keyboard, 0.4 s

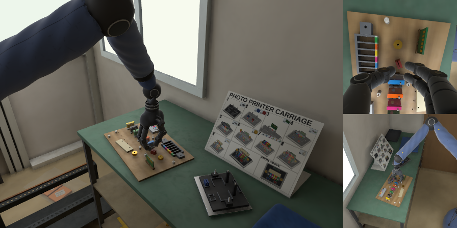R -93 676 977, -4 100 -3, -83 -5 -55, 20, tips 0 -22 176, 15 21 178, -15 21 178. Base. Camera 736, 0 47 88, 100 1 0

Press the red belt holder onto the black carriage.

> d1 f20 e1 x1
